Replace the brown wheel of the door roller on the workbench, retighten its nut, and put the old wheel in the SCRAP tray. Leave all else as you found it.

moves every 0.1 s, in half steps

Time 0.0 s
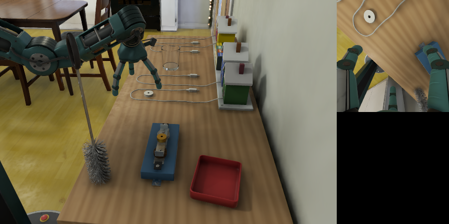C535 R472611456502600503525502403148t500416653i573542653m427542653e414574427

hold
R500500497501502498500t500506500i495497500m505497500
R501500493503506497500t500512500i490494500m510494500
R502500486504514493500i490494500m510494500
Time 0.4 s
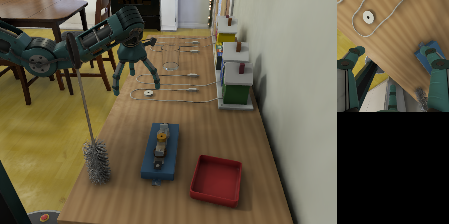C535 R473611455503600504523503403135t500424653i566538653m434538653e413575427

R502500476505522488500t500509500i491495500m509495500
R503498469506528487500t500506500i491495500m509495500
R503498466507532485500t500505500i491495500m509495500
R503500466507534482500t500505500i491495500m509495500
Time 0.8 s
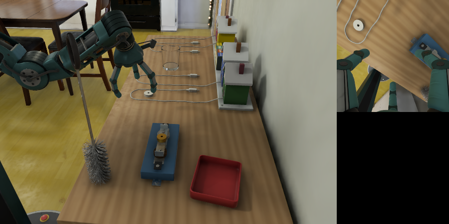C535 R474611449515599506502506400113t500433653i555532653m445532653e408583422

R503500466507534482500t500507500i491495500m509495500
R503500466507532482500t500508500i490495500m510495500
R503500466507532482500t500508500i490494500m510494500
R503500466507534482500t500508500i490494500m510494500
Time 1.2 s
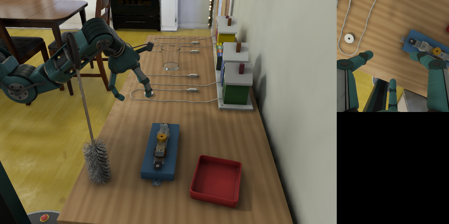C535 R475610442529596506479513403091t500441653i544526653m456526653e399591419

R503500466509534484500t500508500i490494500m510494500
R503500466509532484500t500508500i490494500m510494500
R503500466507532482500t500508500i495497500m505497500
R503500466507534482500t500511500i495497500m505497500
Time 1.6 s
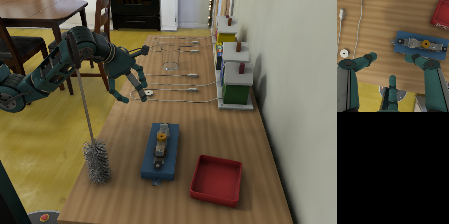C535 R476610434542591504459522412070t500451653i535520653m465520653e391598416

R503500469506534484500t500512500i496498500m504498500
R503500469506532484500t500501499i497499499m503499499
R503500469507532482500t500510497i485491495m515491495
R503500466507534482500t500504500i499500500m501500500
